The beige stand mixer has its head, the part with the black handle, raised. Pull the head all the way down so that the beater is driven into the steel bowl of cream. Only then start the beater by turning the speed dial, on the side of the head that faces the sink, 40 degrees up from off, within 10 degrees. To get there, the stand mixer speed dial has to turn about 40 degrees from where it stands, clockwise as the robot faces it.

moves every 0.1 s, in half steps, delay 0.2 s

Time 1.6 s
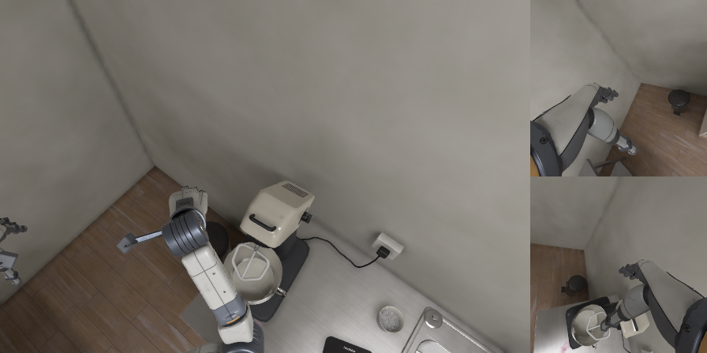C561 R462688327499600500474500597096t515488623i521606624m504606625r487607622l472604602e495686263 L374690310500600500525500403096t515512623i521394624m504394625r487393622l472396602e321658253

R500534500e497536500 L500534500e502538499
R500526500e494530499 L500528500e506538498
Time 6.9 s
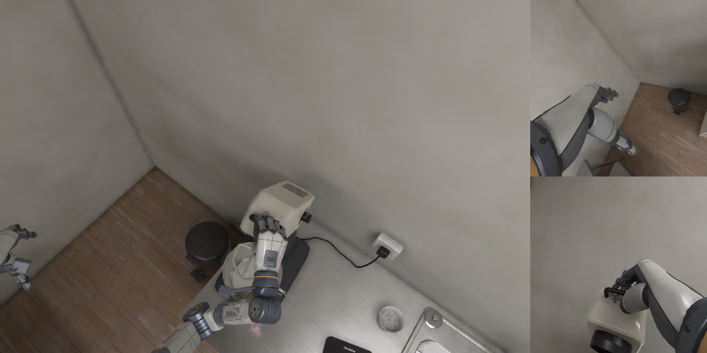C561 R501722340480549585533422553002t515540623i520559626m504555624r488555623l472557609e461767286 L374699310500600500525500403096t515512623i521394624m504394625r487393622l472396602e321669253

R465554443517500489500t502512496i500487496m501499500l501498499
R465560443519500488500t502510496i499489496m501500500
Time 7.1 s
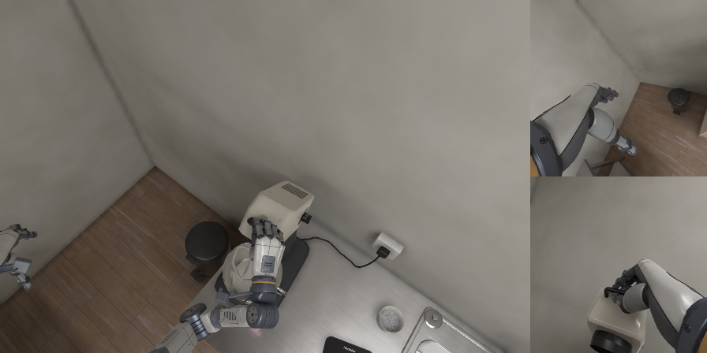C561 R499724337481545587531419549002t515540623i521559626m504555624r488555623l472557609e457770284 L374699310500600500525500403096t515512623i521394624m504394625r487393622l472396602e321669253

R467566445520498487500t502510497i499490497m500501500e428534470
R469568451520498487500t502508497i499492497l500499500
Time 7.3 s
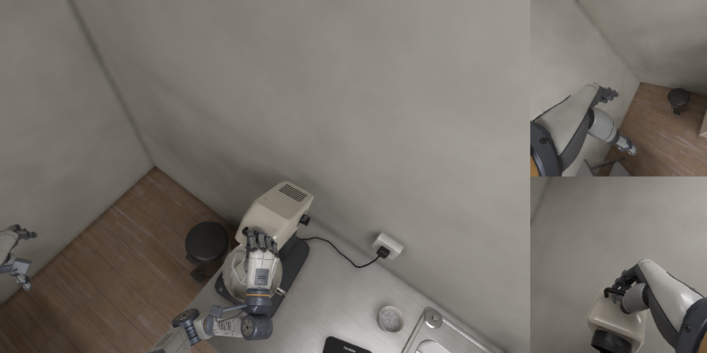C561 R495729331483540590528414543003t515538623i521558626m504554624r488554622l472556609e450775281 L374699310500600500525500403096t515512623i521394624m504394625r487393622l472396602e321669253

R471572454520498487500r500499500e436518477
R474574457519498488500t502510497e445508485
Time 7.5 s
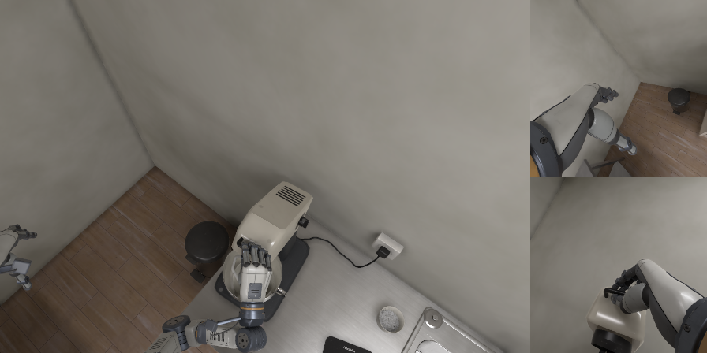C561 R491735325485533593523410536004t515537623i521558626m505555624r488553622l473556609e442779278 L374699310500600500525500403096t515512623i521394624m504394625r487393622l472396602e321669253

R478578462519498488500t502512496i499490497m500499500e456498499
R478580466520498487500t503515494i499489496r500501500e470492511
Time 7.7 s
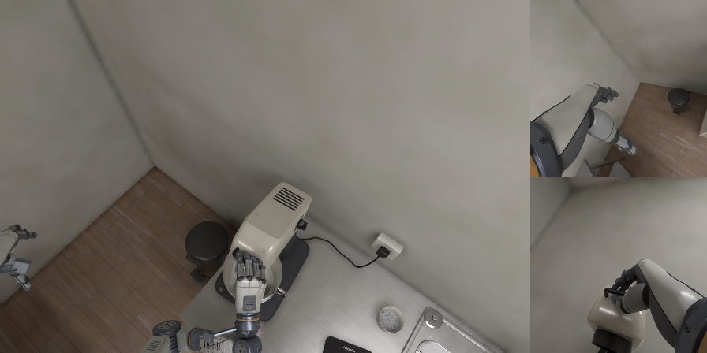C561 R488742320486526596518406528005t515537624i521558626m504555624r488553622l472556609e435781276 L374699309500600500525500403096t515512623i521394624m504394625r487393622l472396602e321669253

R481582469520498487500t503516494m500498499e487490516
R486578476519498488500i500488496m500498499r500499500e501494512
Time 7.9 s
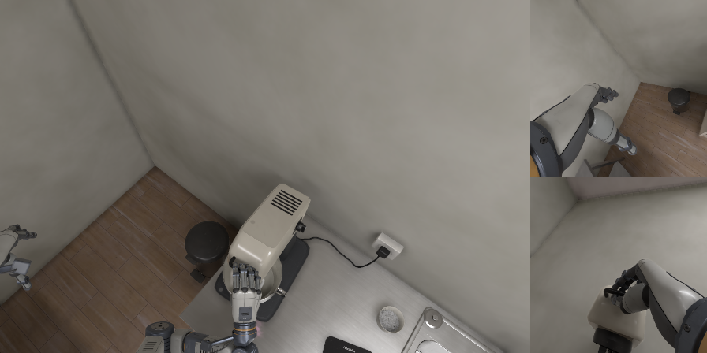C561 R486750316487519597513403521005t515537624i521558626m504555624r488552622l472556609e430781275 L374699309500600500525500403096t515512623i521394624m504394625r487393622l472396602e321669253

R487572480517498489500t503514495i500489496l501498499e509502498
R490564485514498492500m500499500
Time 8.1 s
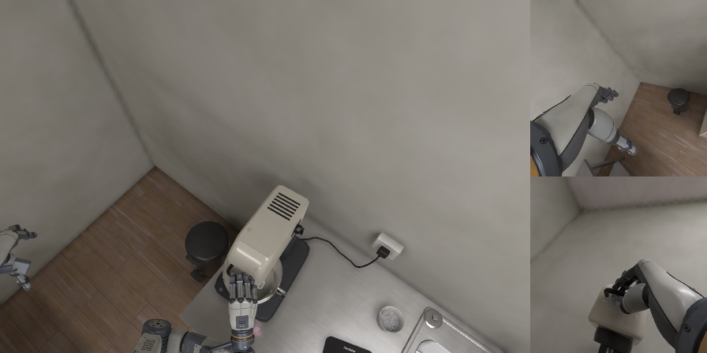C561 R483759313488512599508401513004t514537623i520557626m504555624r488553622l472557609e427780277 L374699309500600500525500403096t515512623i521394624m504394625r487393622l472396602e321669253

R494552489509498493500t503513496i499490497r499500500
R495538494508498494500t503513496i499492497m500500501l500499500e507514477
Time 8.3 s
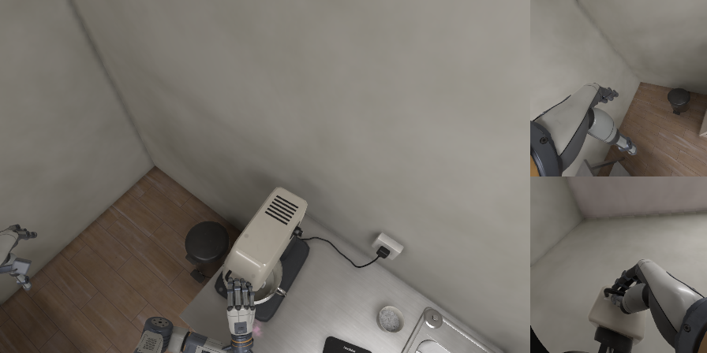C561 R482766310489505599504400505004t514537624i521557626m504554624r488552622l472557609e428780277 L374699310500600500525500403096t515512623i521394624m504394625r487393622l472396602e321669253

R498522497505498496500t504513496i500493498r499502501
R498518497502498499500t503509497m500500499r500501501l500499500
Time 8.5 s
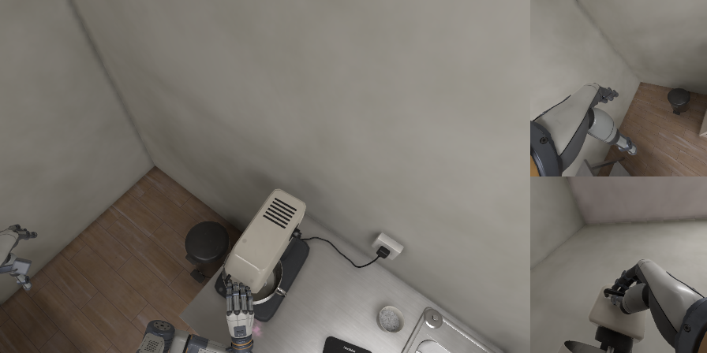C561 R481772309489501599501400501004t514536624i521556625m504554624r488551621l473556609e429781275 L374699310500600500525500403096t515512623i521394624m504394625r487393622l472396602e321669253

Rt502503499i500490497m500499499r501499500
Rt501500500i499489497
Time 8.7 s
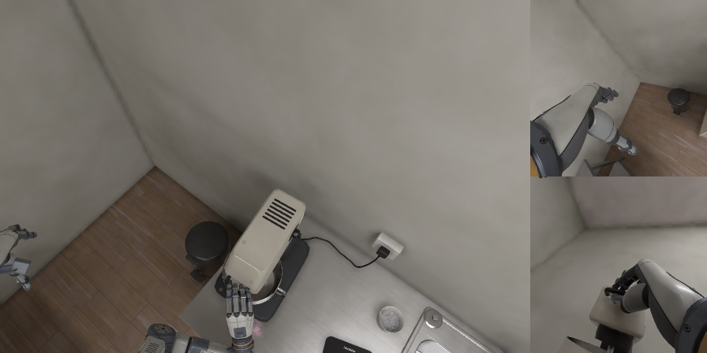C561 R481774309489498599498400497004t515539623i521560627m504556625r487552622l472559610e430782273 L374699309500600500525500403096t515512623i521394624m504394625r487393622l472396602e321669253

Rt500499500
Rt500501500m500496498
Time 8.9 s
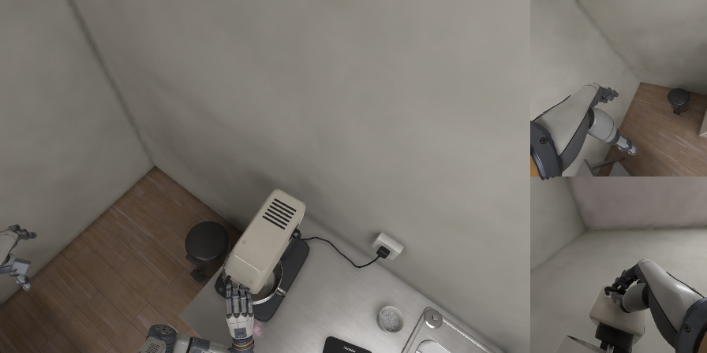C561 R481775309488497599498400496005t516540623i522562627m504558625r487553622l472561610e430782273 L374699309500600500525500403096t515512623i521394624m504394625r487393622l472396602e321669253

R497510500t500501500i500491498m500497499l501496499
R496510495t500501500i500497499m500499499l500499500
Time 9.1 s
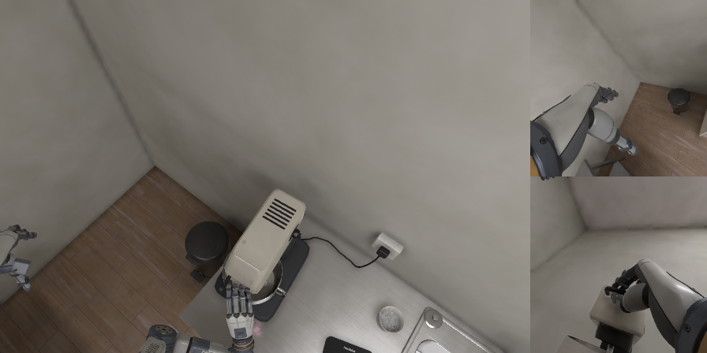C561 R481775309488497599497400496006t516540623i521562627m504558626r488551622l472561610e430782273 L374699309500600500525500403096t515512623i521394624m504394625r487393622l472396602e321669253

R496508485t500499500i500501500m500501500r500502500l500501500
R501506469495500504500t500496500i500502499m500503499r500504500l500503500
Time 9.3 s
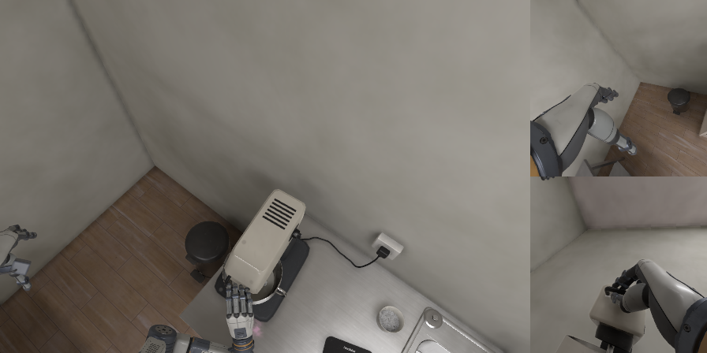C561 R481775308488497599497400496006t516540623i521563628m504558626r488551622l472561610e430782273 L374699309500600500525500403096t515512623i521394624m504394625r487393622l472396602e321669253

R513504454495500507500t500493500i500504499m501503499r500506500l500504499e505514468
R534502446492498509500t500481501i499515498m501509497r500517499l501514498e519522447
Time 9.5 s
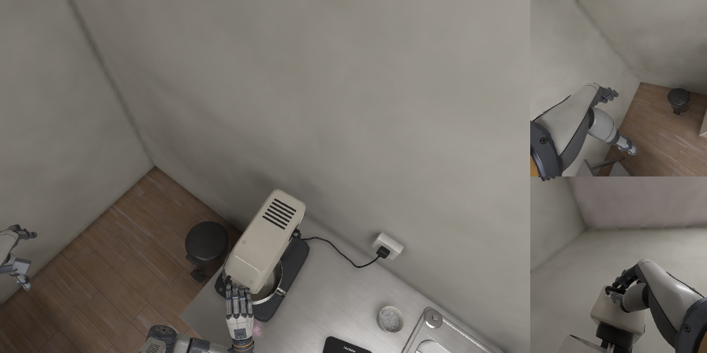C561 R481775308488497599498400497008t516540623i522565628m503562627r488553622l471564611e430783272 L374699310500600500525500403096t515512623i521394624m504394625r487393622l472396602e321669253

R556498448487498513500t499476501i499519498m501516497r502524495l501521498e534526430
R581496470484498518500t499480501i499514499m500518499l500514499e552522426
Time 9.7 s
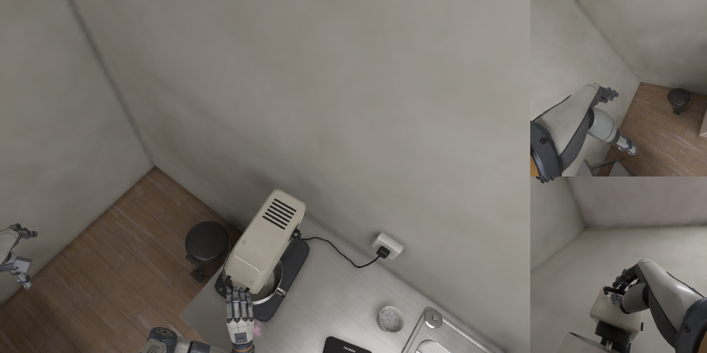C561 R482776304487499599499400499014t516537623i522566627m504567627r486564625l472565610e431784270 L374699310500600500525500403096t515512623i521394624m504394625r487393622l472396602e322669253

R596496496480498520500t499488500i500506499m500510500r501511498l500507500e571510442
R600494521480498520500i501500500r500500501l500502500
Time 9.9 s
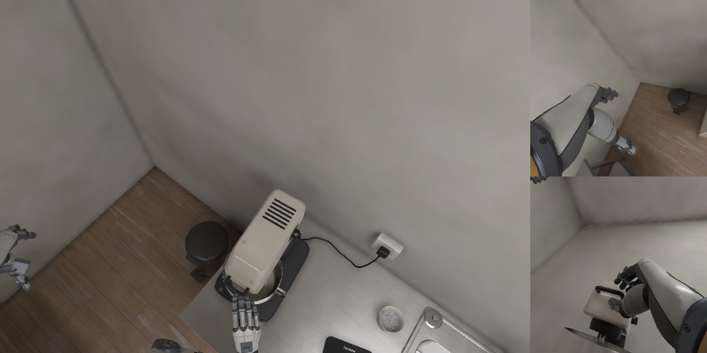C561 R487776298486503599503400503036t516524624i521577626m504573625r487573623l472577609e435787262 L374699309500600500525500403096t515512623i521394624m504394625r487393622l472396602e321669253

R599492539480498520500i500499500m500499500
R590494556479498519500
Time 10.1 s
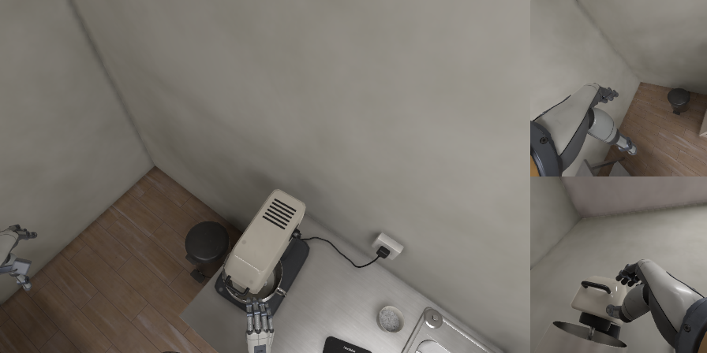C561 R497776297484509598510401510054t515514624i521583626m504583625r488586620l472584609e442788256 L374699310500600500525500403096t515512623i521394624m504394625r487393622l472396602e321669253

R583494570479498519500
R575494579479498519500
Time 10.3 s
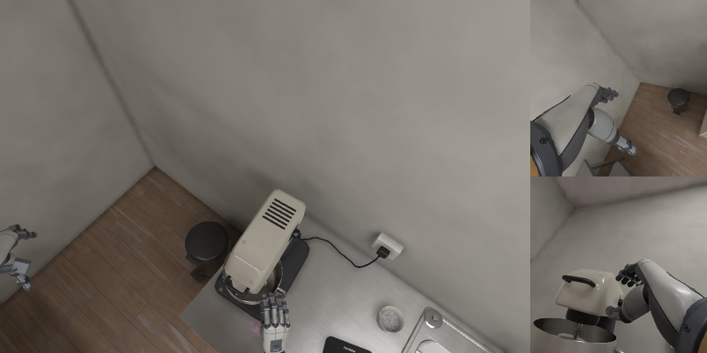C561 R508775301482514597518403517056t515512624i521583625m504583625r488584622l473585609e451787255 L374699309500600500525500403096t515512623i521394624m504394625r487393622l472396602e321669253

R568494586479498519500
R559494591479498519500
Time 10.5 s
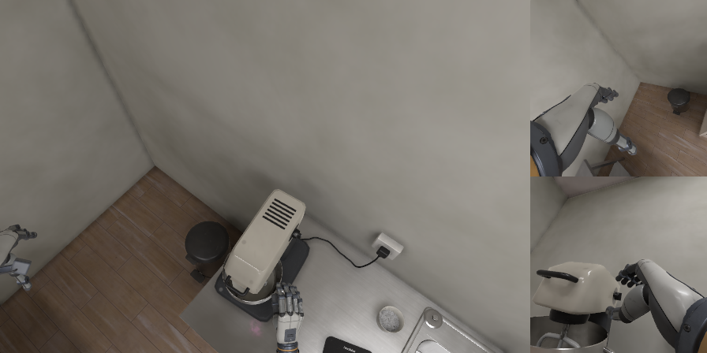C561 R517775308479520596524406525056t515512624i521582626m504582625r488583622l473585609e460784256 L374699309500600500525500403096t515512623i521394624m504394625r487393622l472396602e321669253

R552494592479498519500
R542496586481498518500
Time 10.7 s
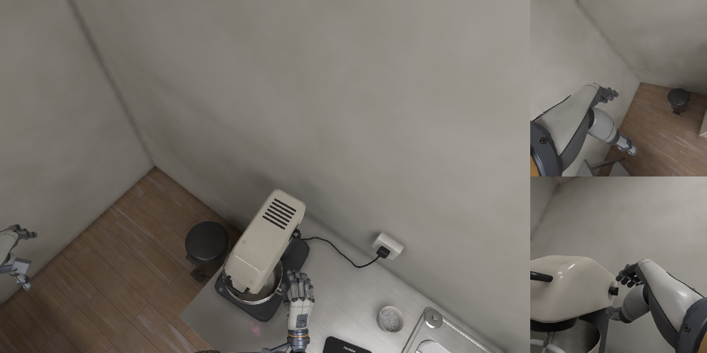C561 R524774317476526593530411533056t515512624i521582626m504582625r488583622l473585609e467780258 L374699310500600500525500403096t515512623i521394624m504394625r487393622l472396602e321669253

R532496576484498515500
R520498555490500510500
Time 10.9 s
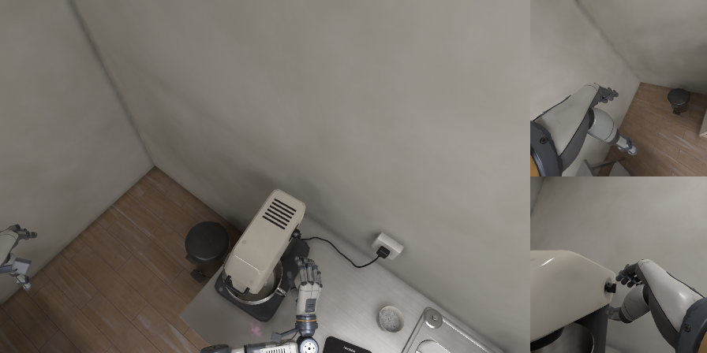C561 R530774327472531591536416540056t515512624i521582626m504582625r488583622l473585609e474774261 L374699310500600500525500403096t515512623i521394624m504394625r487393622l472396602e321669253

R513498533494502505500
R507498515
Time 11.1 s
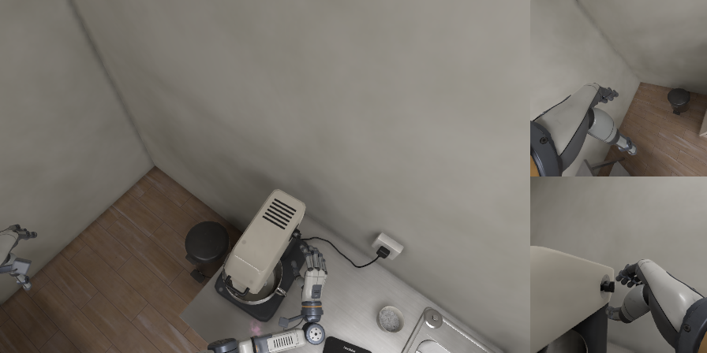C561 R533774336469535588541421546056t515512624i521582626m504582625r488583622l473585609e479769264 L374699310500600500525500403096t515512623i521394624m504394625r487393622l472396602e321669253

hold
R498500501500500500500
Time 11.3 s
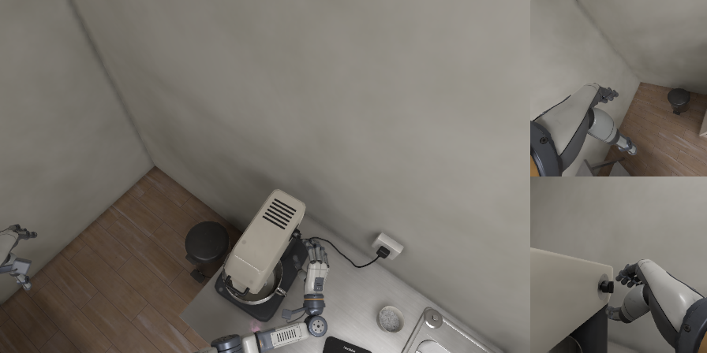C561 R535774339468536588543423547056t515512624i521582626m504582625r488583622l473585609e481766266 L374699310500600500525500403096t515512623i521394624m504394625r487393622l472396602e321669253

hold
R500500500
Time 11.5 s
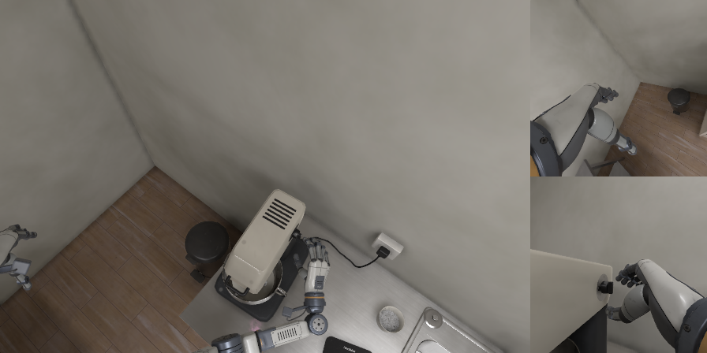C561 R535774340468536588543423547056t515512624i521582626m504582625r488583622l473585609e481766266 L374699310500600500525500403096t515512623i521394624m504394625r487393622l472396602e321669253

Rt500501500i500499500m500499500r500499500l500498500
R500496510t500505500i500495500m500495500r500495500l500494500
R500492526
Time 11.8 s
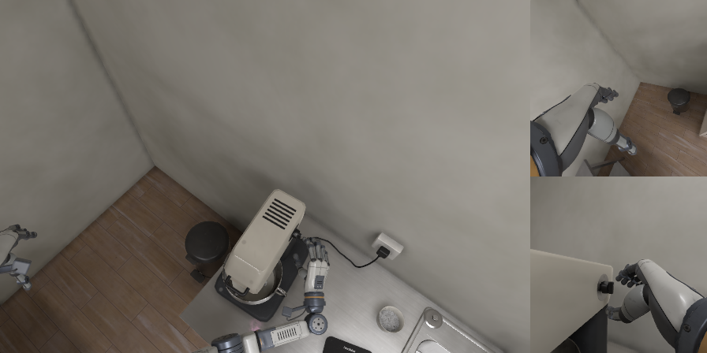C561 R535774340468536587543423548056t515512624i521582626m504582625r488583622l473585609e481766266 L374699310500600500525500403096t515512623i521394624m504394625r487393622l472396602e321669253

R494492538t500505500i500495500m500495500r499495500l500494500
R488496543t500504500i500495500m500495500r499495500
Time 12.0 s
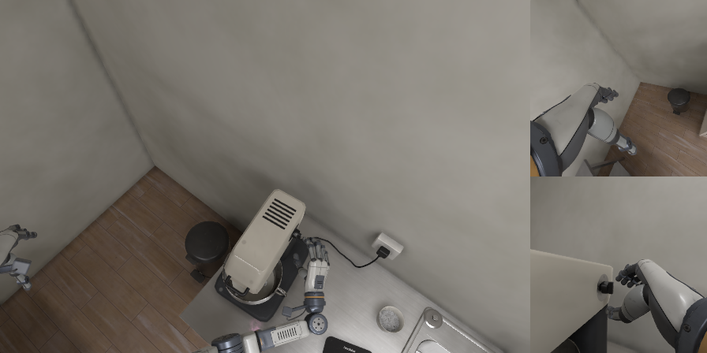C561 R535773341468536588543423548053t515513624i521581626m504581625r488582622l473583609e481765266 L374699309500600500525500403096t515512623i521394624m504394625r487393622l472396602e321669253

R487498536t500499500i500499500m499500500r500496500
R489500521t501511499i500494499m500498500
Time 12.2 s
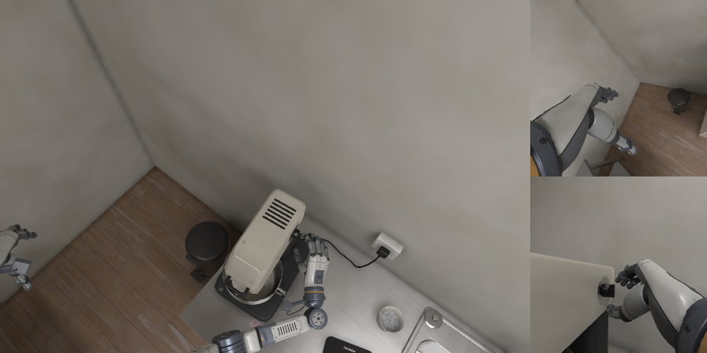C561 R534772345468536587543423548046t515516624i521578626m504577625r488578622l473579609e482764268 L374699310500600500525500403096t515512623i521394624m504394625r487393622l472396602e321669253

R493502511t501500500i500499500m500500501
Rt501512498i500493499m500496499
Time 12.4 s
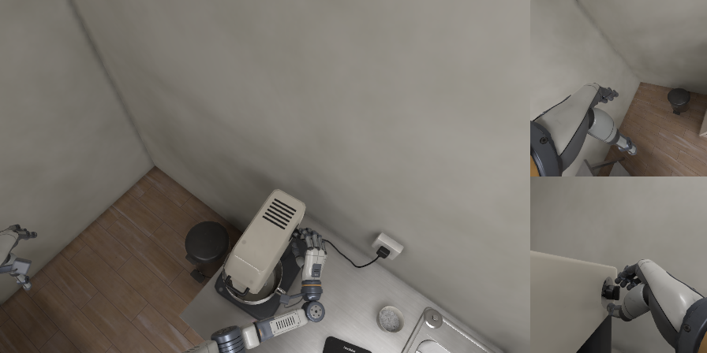C561 R533772349468536587543423548042t515518624i521575626m504575625r487575622l473577609e481763271 L374699310500600500525500403096t515512623i521394624m504394625r487393622l472396602e321669253

Rt499497500i500501500m500499500
hold
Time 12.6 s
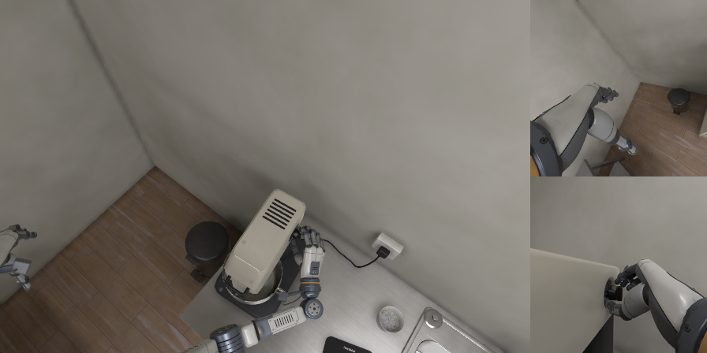C561 R532772350468536587543423548036t516523624i521573625m504575625r488574622l473577609e480763271 L374699310500600500525500403096t515512623i521394624m504394625r487393622l472396602e321669253

Rt499497501i500501500m500500501r500498500l500498500
Rt500509500i500490500m500489500r500489500l500488500
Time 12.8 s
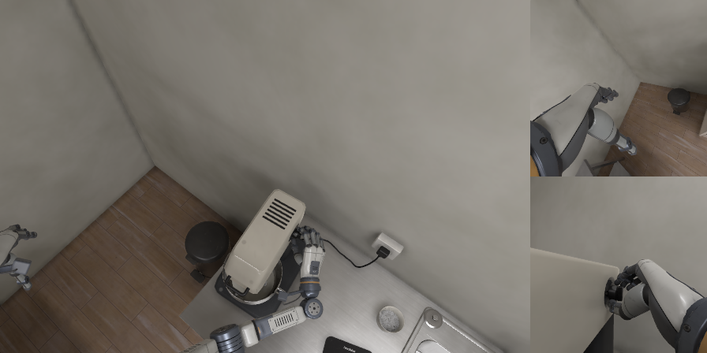C561 R532772350468536587543423548032t516525623i521570625m504573625r488574622l473577609e480763271 L374699310500600500525500403096t515512623i521394624m504394625r487393622l472396602e321669253

Rt501509499i500496500m500498500r500494500l500494500
Rt500503500i500497500m500495499r500495500l500496500
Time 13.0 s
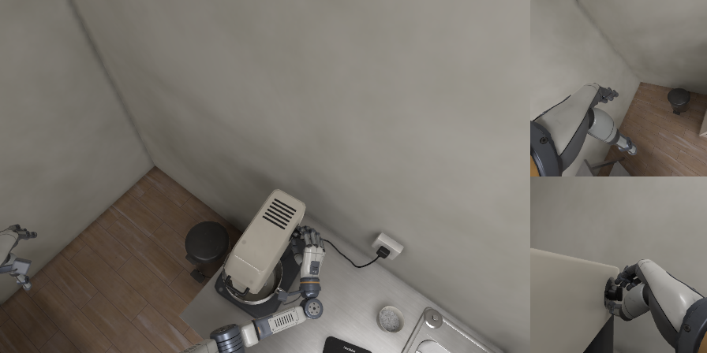C561 R532772350468536588543423548037t515521624i521573625m504574625r488574622l473577609e480763271 L374699310500600500525500403096t515512623i521394624m504394625r487393622l472396602e321669253

Rt500503499i500497499m500498499r500495500l500495500
Rt502518495i500488497m500493498
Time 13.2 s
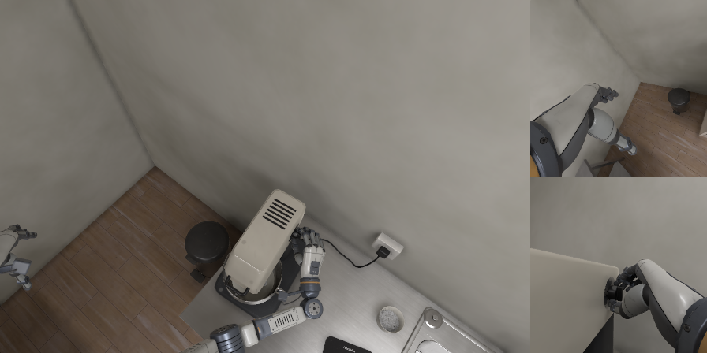C561 R532772350468536588543423548026t515526624i521568625m504567625r488567622l473569609e481763271 L374699310500600500525500403096t515512623i521394624m504394625r487393622l472396602e321669253

Rt503533487i500481494m500490497
Rt504536484i499478493m500491497
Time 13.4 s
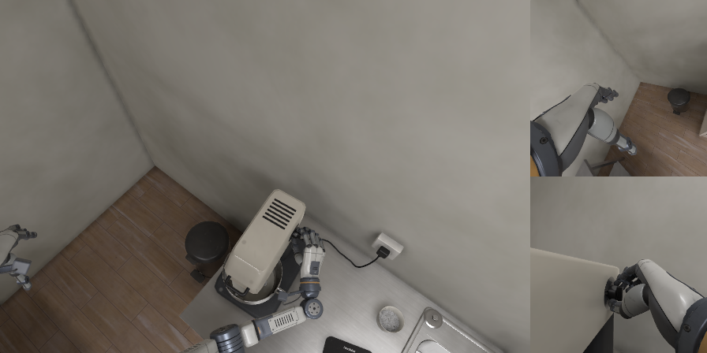C561 R532772350468536588543423548027t515526624i521569625m504567625r488566622l473569609e480763271 L374699310500600500525500403096t515512623i521394624m504394625r487393622l472396602e321669253

Rt504536484i499477492l500499500
R498498501i499476492m501492497r500499500l500499500
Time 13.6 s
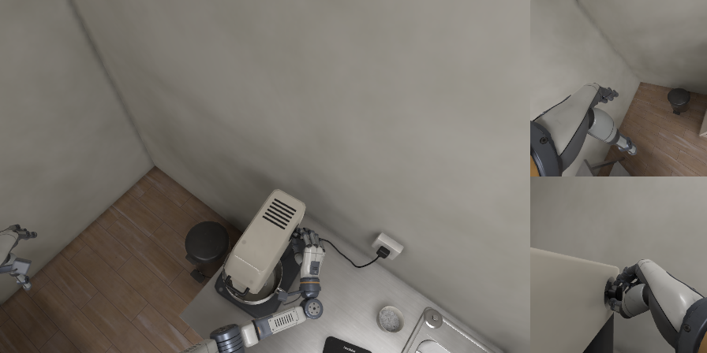C561 R532772350468537587543423548022t515529623i521568625m504564624r488562622l473564609e480763271 L374699310500600500525500403096t515512623i521394624m504394625r487393622l472396602e321669253

Rm501491497
Rt503533486i498477492
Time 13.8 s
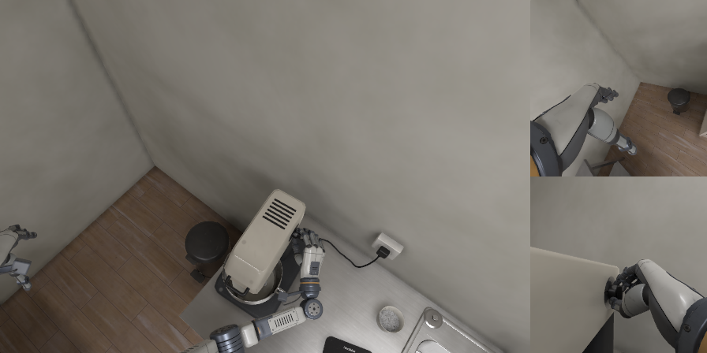C561 R532772350468536587543423548021t515530623i521568625m503564624r488562622l473564609e480763271 L374699309500600500525500403096t515512623i521394624m504394625r487393622l472396602e321669253

Rt503530487i497478493m501492497
R500498503498500501500t502528489i498480493m501493497
R500498503494500502500t502525491i499483495m501494498
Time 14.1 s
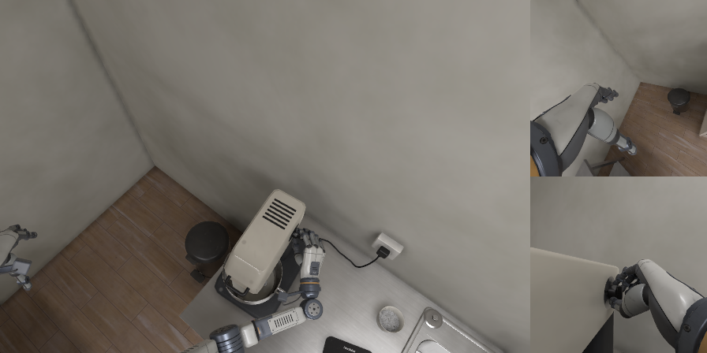C561 R532772350468536588543423548020t516530623i522567625m504563625r488561622l473563609e480764271 L374699309500600500525500403096t515512623i521394624m504394625r487393622l472396602e321669253

R500496503488500507500t502523492m501495498
R501496504481500512500t502521493i499484495
